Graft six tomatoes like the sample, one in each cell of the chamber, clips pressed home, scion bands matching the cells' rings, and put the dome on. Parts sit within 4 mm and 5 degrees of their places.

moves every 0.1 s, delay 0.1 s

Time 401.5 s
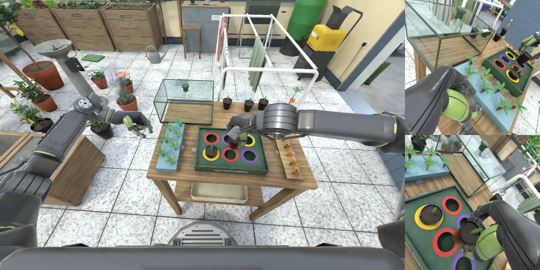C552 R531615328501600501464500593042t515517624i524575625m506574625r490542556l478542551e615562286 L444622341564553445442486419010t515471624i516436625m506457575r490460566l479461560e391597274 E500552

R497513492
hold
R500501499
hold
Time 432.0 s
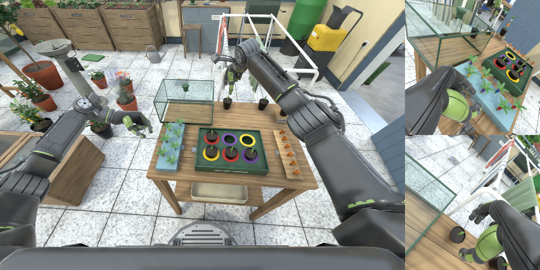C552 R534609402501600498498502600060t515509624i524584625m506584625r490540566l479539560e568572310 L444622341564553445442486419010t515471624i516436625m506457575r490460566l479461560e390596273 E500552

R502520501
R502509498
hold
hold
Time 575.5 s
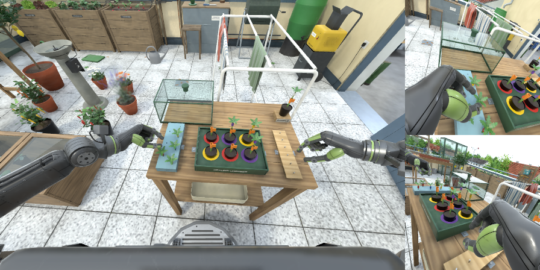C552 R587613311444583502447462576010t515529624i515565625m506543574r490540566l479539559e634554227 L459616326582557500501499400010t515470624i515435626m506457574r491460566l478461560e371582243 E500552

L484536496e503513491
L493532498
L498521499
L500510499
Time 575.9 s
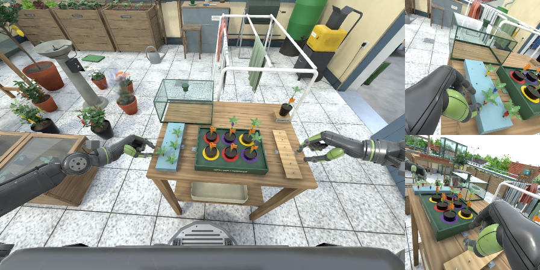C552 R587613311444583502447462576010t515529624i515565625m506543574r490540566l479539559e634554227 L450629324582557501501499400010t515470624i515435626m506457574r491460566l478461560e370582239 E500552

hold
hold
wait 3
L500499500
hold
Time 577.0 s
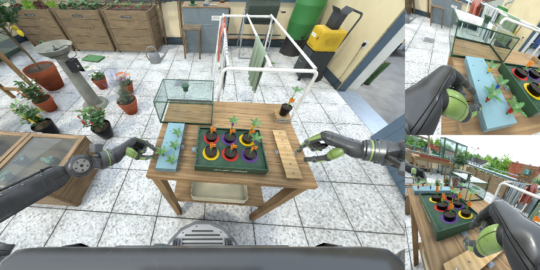C552 R587613311444583502447462576010t515529624i515565625m506543574r490540566l479539559e634554227 L450631324582557500501499400010t515470624i515435626m506457574r491460566l478461560e371584238 E500552

Le510524488
L500500500e512525489
Le515527489
L499500500e516527489
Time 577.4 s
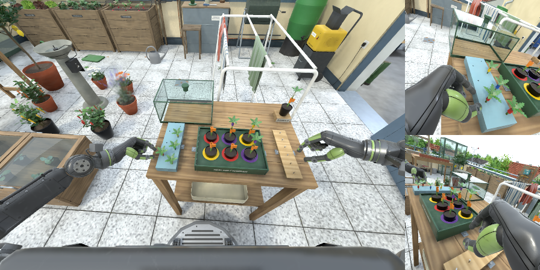C552 R587613311444583502447462576010t515529624i515565625m506543574r490540566l479539559e634554227 L451631324582557500501499400010t515470624i515435626m506457574r491460566l478461560e375593234 E500552

Le512519493
hold
hold
hold
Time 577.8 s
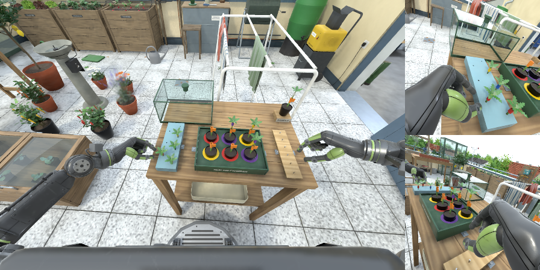C552 R587613312444583502447462576010t515529624i515565625m506543574r490540566l479539559e634554227 L450631324582557500501499400010t515470624i515435626m506457574r491460566l478461560e380601231 E500552

L506500499
L513501499500501500500
L516501499
L515500499
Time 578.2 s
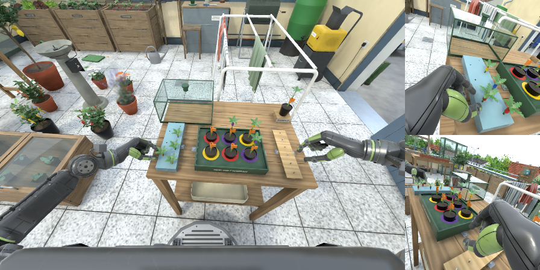C552 R587613312444583502447462576010t515529624i515565625m506543574r490540566l479539559e634554227 L454632324582557499500499400010t515470624i515435626m506457574r491460566l478461560e380602231 E500552

L513499499
L511499500
hold
L502500500
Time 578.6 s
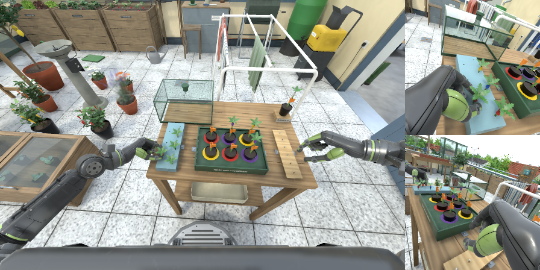C552 R587613311444583502447462576010t515529624i515565625m506543574r490540566l479539559e634554227 L459632324582557499500499400010t515470624i515435626m506457574r491460566l478461560e382605233 E500552

hold
hold
Lt500496500i500506500
hold
Lt500496500i501506500
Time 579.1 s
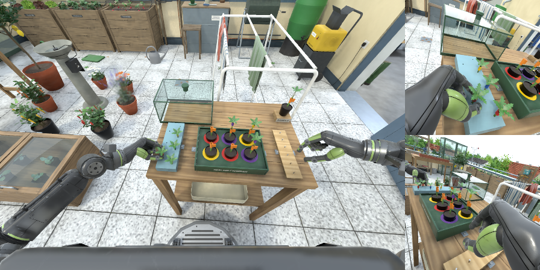C552 R587613311444583502447462576010t515529624i515565625m506543574r490540566l479539559e634554227 L460632324582557499500499400007t515469624i515438626m506457574r491460566l478461560e383606233 E500552

Lt500496500i501506500
Lt500496500i501506500
Lt500496500i501506500
Lt500499500i500503499
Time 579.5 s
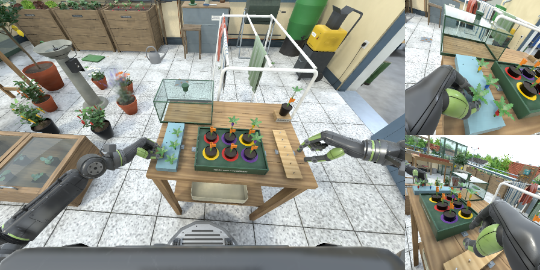C552 R587613311444583502447462576010t515529624i515565625m506543574r490540566l479539559e634554227 L460632324582557499500499400000t515465625i516444626m506457574r491460566l478461560e383606233 E500552

Lt501494498i501507497m501500498r500500498l501500498
L500498500t500495498i500504498m501500497r500500497
L500490499t500493498i501506498l501500497
L499481499m500500497r500500497
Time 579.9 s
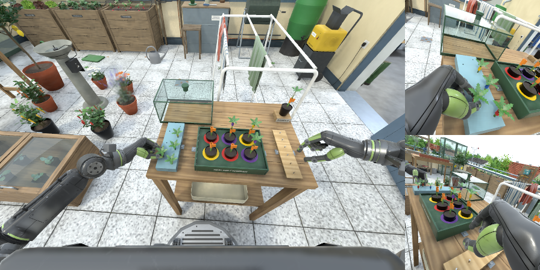C552 R587613311444583502447462576010t515529624i515565625m506543574r490540566l479539559e634554227 L460631324582557499500499400000t515465624i516445626m507457572r491460564l479461558e383606233 E500552

L499477500l500499498
L500477500
L501477501m500499498r499499499l500499499
L504477502
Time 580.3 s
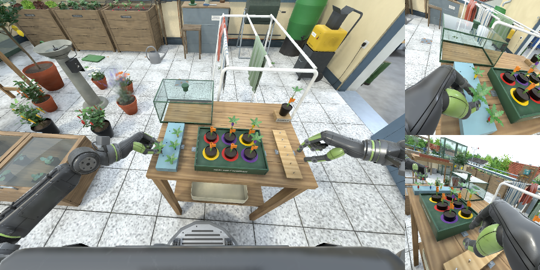C552 R587613311444583502447462576010t515529624i515565625m506543574r490540566l479539559e634554227 L460622324582557499500499400000t515464624i516445626m506457569r491460562l479460556e381603234 E500552

L515476507
L528477512
L538483516500500499500
L542489518
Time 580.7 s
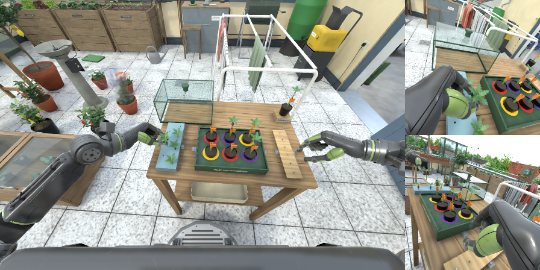C552 R587613312444583502447462576010t515529624i515565625m506543574r490540566l479539559e634554227 L469612327582557499499499400000t515464624i516445626m507456568r490459561l479460555e383605242 E500552

L544493519499499499500
L544493519
L544492519
L543492518500500499500i501507498r500499499l500500499
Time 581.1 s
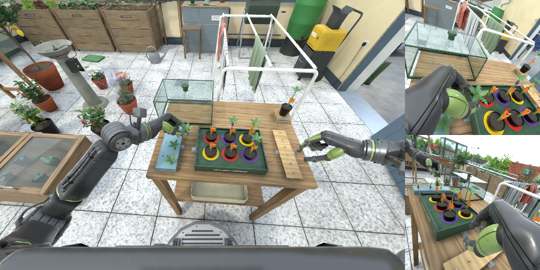C552 R587613311444583502447462576010t515529624i515565625m506543574r490540566l479539559e634554226 L488609336583556499500498400000t515464624i516445626m507456568r490459561l479460555e398616259 E500552

L542493517t501493498i501508498m500500499
L540493516499500499500r500499498
L531494513
L521496509m500500499l500500499
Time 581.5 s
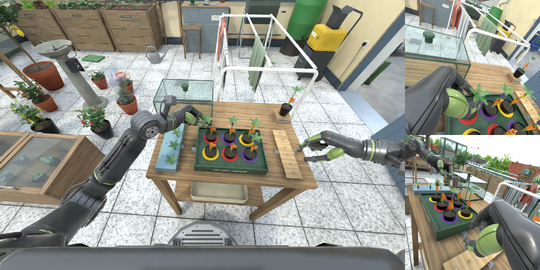C552 R587613311444583502447462576010t515529624i515565625m506543574r490540566l479539559e634554226 L506606343583555498499497400000t515465624i516445626m507456567r490458560l478460554e415619273 E500552

L509497504
hold
hold
hold
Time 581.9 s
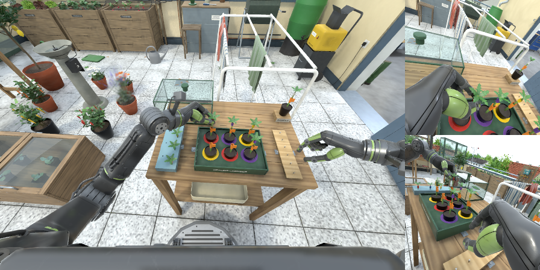C552 R587613311444583502447462576010t515529624i515565625m506543574r490540566l479539559e634554226 L510606345583555498499497400000t515465624i516445626m507456566r490458559l478460554e421619276 E500552

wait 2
L499502499
L498504500501500499500
L497505500
L498504499
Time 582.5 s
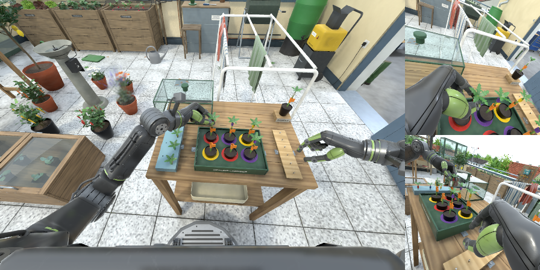C552 R587613311444583502447462576010t515529624i515565625m506543574r490540566l479539559e634554226 L510607345584555498499498400000t515465624i516445626m507456566r490458559l478460554e420619276 E500552

L499504499
L499505499
L499506499
L499506499
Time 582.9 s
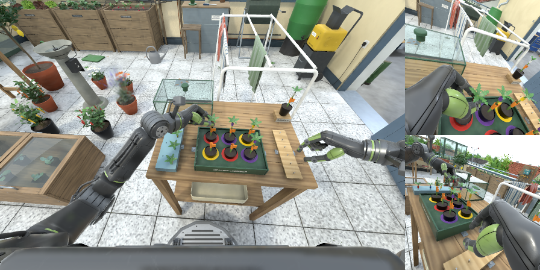C552 R587613311444583502447462576010t515529624i515565625m506543574r490540566l479539559e634554226 L509609345584554498499498400000t515465624i516445626m507456566r490458559l478460554e420620274 E500552

hold
hold
L498499499
hold
L499499499
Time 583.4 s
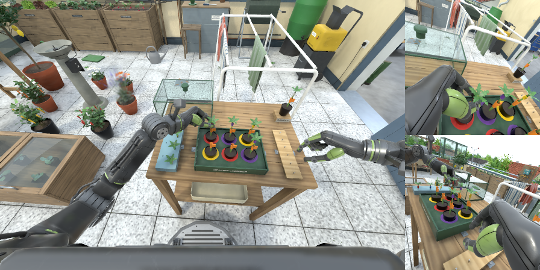C552 R587613311444583502447462576010t515529624i515565625m506543574r490540566l479539559e634554226 L509611345584555498500498400000t515465624i516445626m507456566r490458559l478460554e420621273 E500552

hold
Lt501495499i501505498
Lt500498500i500502500
Lt500501500i500499500
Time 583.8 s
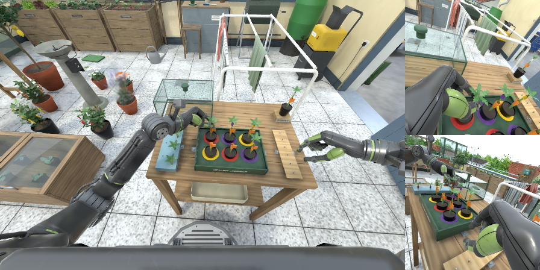C552 R587613311444583502447462576010t515529624i515565625m506543574r490540566l479539559e634554226 L509611345584555498500498400000t515465624i516446626m507456566r490458559l478460554e420621273 E500552

Lt500503500i500497500
Lt500505500i499495500
Lt500509500i498489499m500501503r500501503l501501502
Lt500505500i499492499m500501505r500501505l501502503
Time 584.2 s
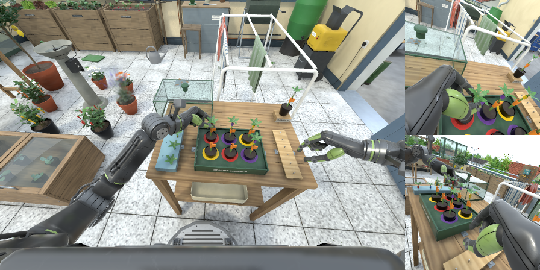C552 R587613311444583502447462576010t515529624i515565625m506543574r490540566l479539559e634554226 L509611345584555498500498400004t515468625i516443626m507456566r490458559l478460554e420621273 E500552

Lt500501499m500500505l501502503
Lt500498500i500499500m500500505r500501503l501501502
Lm500500502r500500502l500500502
L497499499m500500502r500500502
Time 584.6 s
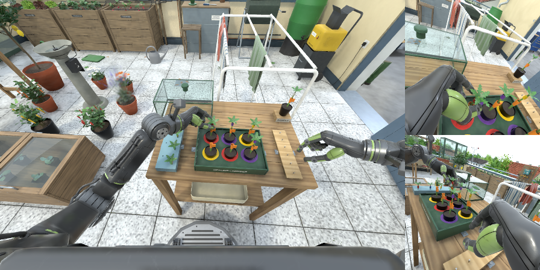C552 R587613311444583502447462576010t515529624i515565625m506543574r490540566l479539559e634554226 L509611345584555498500498400011t515472624i515435625m507456572r490459564l479462557e420621273 E500552

L489499499
L480499499l500499501
L472499496
L466500491
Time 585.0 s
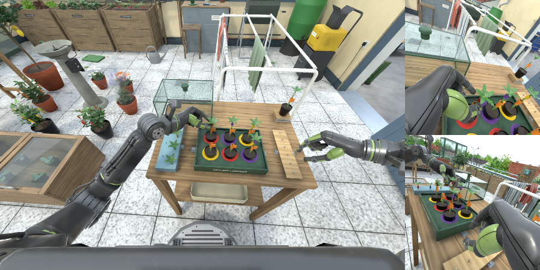C552 R587613311444583502447462576010t515529624i515565625m506543574r490540566l479539559e634554226 L505611345584555499500498400011t515471625i515435626m507456574r490459566l478461558e416620272 E500552

L462502481
L460503472500500501500
L460504467
L460504467501500501500
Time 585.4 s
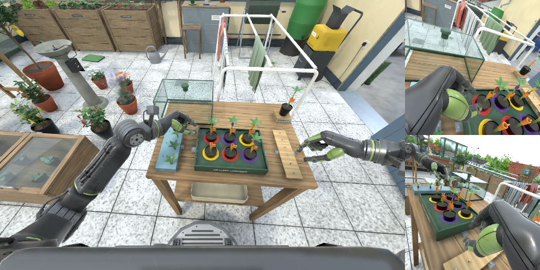C552 R587613311444583502447462576010t515529624i515565625m506543574r490540566l479539559e634554226 L490612338583555499500498400011t515471625i515435626m507456574r490459566l478461559e403618262 E500552

L460504467
L460504468
L460508469500501501500
L463513471
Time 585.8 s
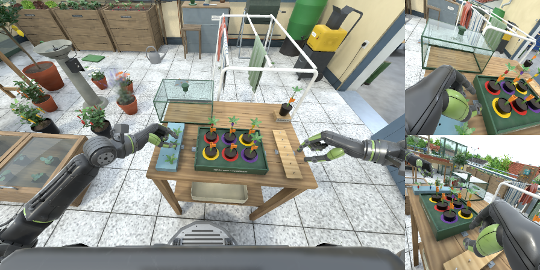C552 R587613311444582502447462576010t515529624i515565625m506543574r490540566l479539559e634554227 L473614324583556500501499400011t515471625i515435626m507456574r490459566l478461559e386609243 E500552

L474525479
L484536487
L492536494
L497526499
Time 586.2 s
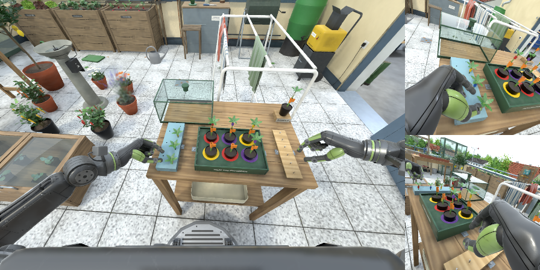C551 R587613312444583502447462576010t515529624i515565625m506543574r490540566l479539559e634554227 L461624315583557500500499400011t515471625i515435626m507456574r490459566l478461559e377597229 E500552

L500513500
L500504500
hold
hold
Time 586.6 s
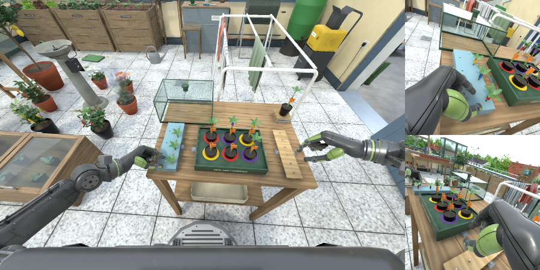C552 R587613311444583502447462576010t515529624i515565625m506543574r490540566l479539559e634554227 L460632315582557500500499400011t515471625i515435626m507456574r490459566l478461559e378598228 E500552

L507499501500500501500
L514499501
L516500500
L514500500
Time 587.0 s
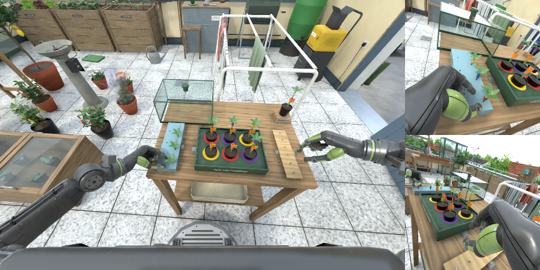C552 R587613312444583502447462576010t515529624i515565625m506543574r490540566l479539559e634554227 L464632315582557499500499400011t515471625i515435626m507456574r490459566l478461559e380602228 E500552

L513500499
L511499500501500500500
L506499500
hold
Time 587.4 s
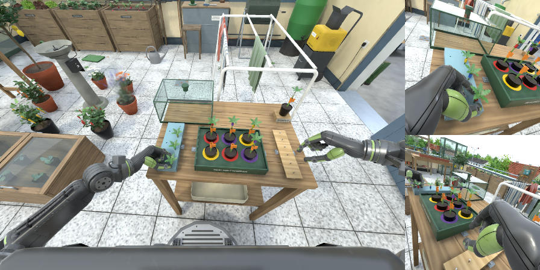C552 R587613312444583502447462576010t515529624i515565625m506543574r490540566l479539559e634554227 L469632315582557500500499400011t515471625i515435626m507456574r490459566l478461559e385608229 E500552

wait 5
L499500500
hold
hold
Lt500494500i500505500
hold
Lt500494500i500506500
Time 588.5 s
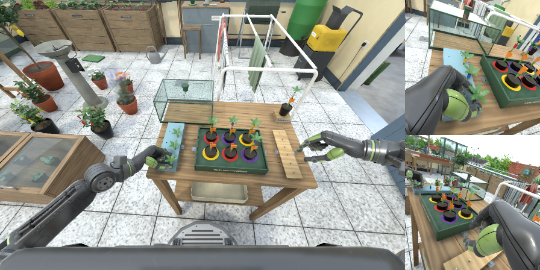C552 R587613312444583502447462576010t515529624i515565625m506543574r490540566l479539559e634554227 L470632315582557500500500400010t515470625i515436626m507456574r490459566l478461559e385608229 E500552

Lt500494500i501506500
Lt500494500i501506500
Lt500498500i501506500
Lt500495498i500504498
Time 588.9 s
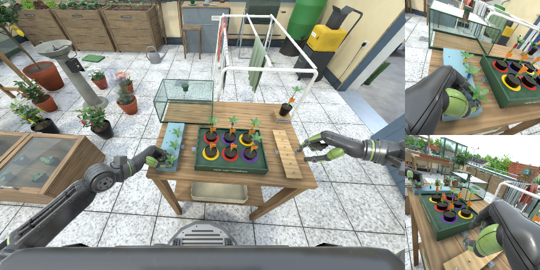C552 R587613312444583502447462576010t515529624i515565625m506543574r490540566l479539559e634554227 L470632315582557500500500400000t515464625i516443626m507456574r490459566l478461559e385608229 E500552

L500500500t501492497i501506497m500500498r500500498l501500498
L500499500m500500497r500500497
L500490500t500491497i501507498l501500497
L499481500t500492498i501508498m500500497r500500497
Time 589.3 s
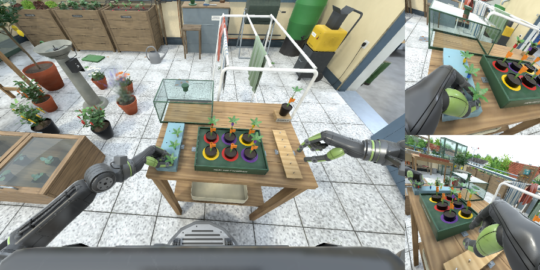C552 R587613312444583502447462576010t515529624i515565625m506543574r490540566l479539559e634554227 L470632315582557500500500400000t515463625i516443625m507456572r490459564l479461558e385608229 E500552

L499477500m500500497r500500497l500500498
L500477500
L501476500m500500497r500499498l500499498
L505475501
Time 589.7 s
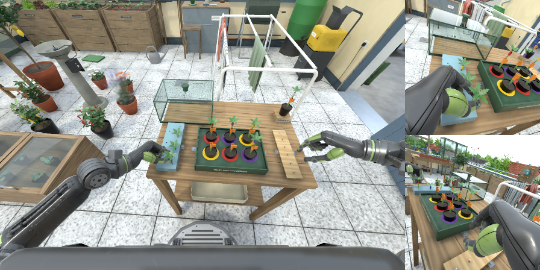C552 R587613312444583502447462576010t515529624i515565625m506543574r490540566l479539559e634554227 L470623315582557500500500400000t515463625i516444626m507456569r490460561l479461555e384607231 E500552

L519476503
L534478506499500499500
L545484508
L549489509
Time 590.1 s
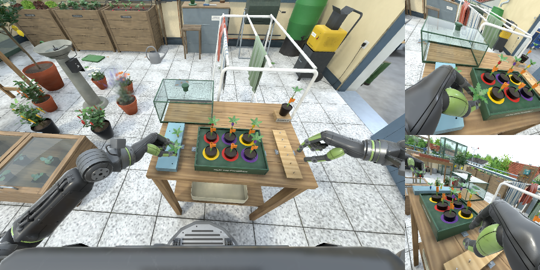C551 R587613312444583502447462576010t515529624i515565625m506543574r490540566l479539559e634554227 L478613316582557499500499400000t515463625i516444626m507456567r490459560l479460554e389613239 E500552

L550492508500500499500
L550493508
L549493507499499499500
L549493507
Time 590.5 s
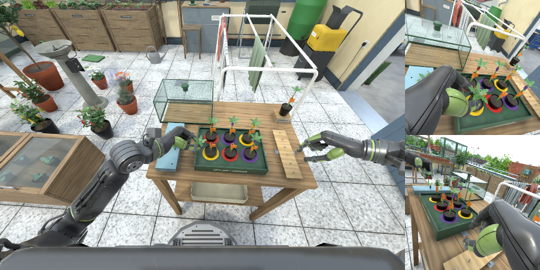C552 R587613311444583502447462576010t515529624i515565625m506543574r490540566l479539559e634554227 L500609319583556499499499400000t515463625i516444626m507456567r490459560l479460554e410625255 E500552

L549493508500500499500
L547493507e540500524
L537494505500500499500e524494524
L524496504e511492521
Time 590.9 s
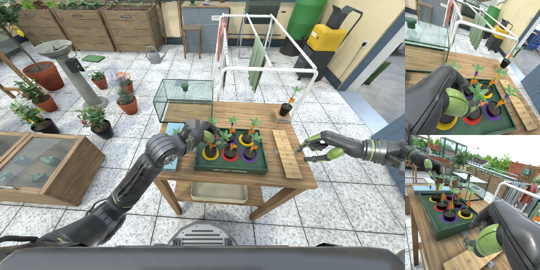C552 R587613311444583502447462576010t515529624i515565625m506543574r490540566l479539559e634554227 L521607323583556498499498400000t515463625i516444626m507456567r490459560l479460554e430628266 E500552

L510498502e504495512
L502498500
hold
hold
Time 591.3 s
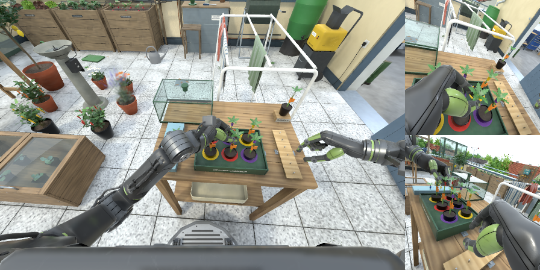C552 R587613311444583502447462576010t515529624i515565625m506543574r490540566l479539559e634554226 L528606324583555498500498400000t515463625i516444626m507456567r490459560l479460554e433626271 E500552

hold
hold
Lt502492498r500499499
hold
hold
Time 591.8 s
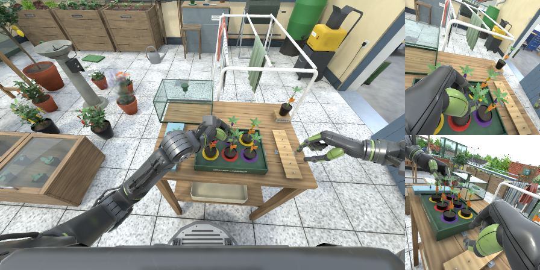C552 R587613311444583502447462576010t515529624i515565625m506543574r490540566l479539559e634554226 L528606324583555499500498400000t515463625i516444626m507456567r490458560l479460554e433626271 E500552

L498501499
L497503500
L497504500
L498504499
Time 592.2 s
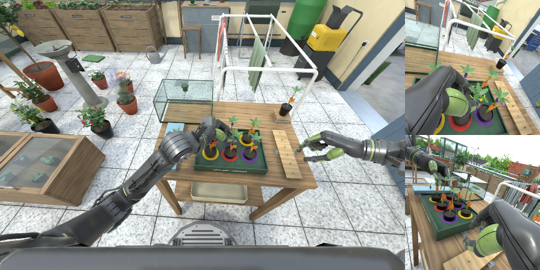C552 R587613311444583502447462576010t515529624i515565625m506543574r490540566l479539559e634554226 L528607324583555499500498400000t515463625i516444626m507456567r490458559l479460554e432626271 E500552

L499504499
L499505499
L499506499
L499506499
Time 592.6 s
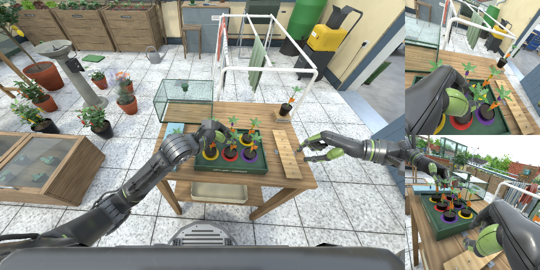C552 R587613311444583502447462576010t515529624i515565625m506543574r490540566l479539559e634554226 L528609324583555499500498400000t515463625i516444626m507456567r490458559l479460554e432626269 E500552

L499504500
hold
L499499499
hold
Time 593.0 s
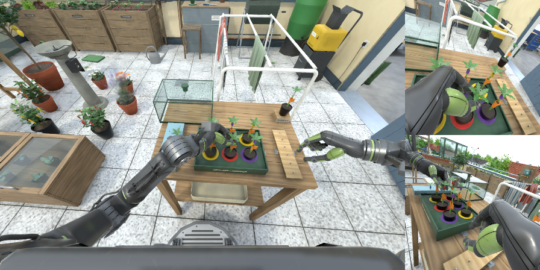C552 R587613311444583502447462576010t515529624i515565625m506543574r490540566l479539559e634554226 L528611324583555499500498400000t515463625i516444626m507456567r490458559l479460554e431627268 E500552

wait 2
Lt500496499i500504499
Lt501500500i500501500
Lt500502500i500498500
Lt500504500i499496500
